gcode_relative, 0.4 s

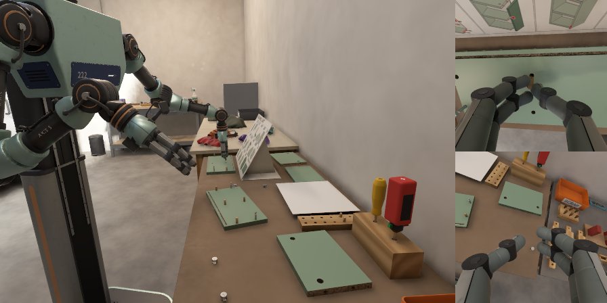R 482 -239 285, 73 12 -67, 44 -83 33, 14, tips 0 -16 145, 12 15 146, -12 15 147. L 370 639 61, 2 11 -99, 15 -98 -10, 0, tips 0 8 145, 12 -9 147, -12 -4 145. Base. Camera 692 -763 458, -20 95 -25, 98 20 -4

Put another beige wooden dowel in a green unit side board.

T1 G91 G1 X0.0 Y0.0 Z0.0 A0.0 B0.0 C0.0 S14.4
T2 G91 G1 X-1.5 Y0.3 Z-15.5
